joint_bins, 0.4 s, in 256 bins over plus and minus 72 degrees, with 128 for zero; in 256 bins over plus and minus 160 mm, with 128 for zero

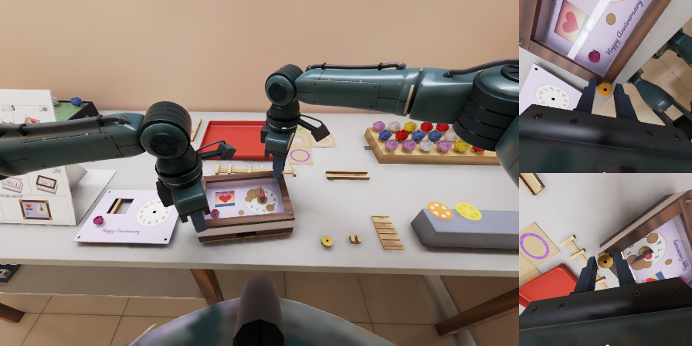R joints 97 15 -103 76 99 -81 -13, 523 -50 79, 1 0 -100, -95 31 -1, 30. L joints 85 41 -87 121 87 -91 14, 370 124 80, 0 -1 -100, -91 -41 0, 30. Torso joints 325. Base. Head 0 44. Camera 111 0 457, 72 0 -69, 0 -100 0

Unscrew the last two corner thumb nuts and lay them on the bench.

130 128 125 128 130 130 212 70 130 128 126 128 129 129 45 70 127 128 128 128 128 128
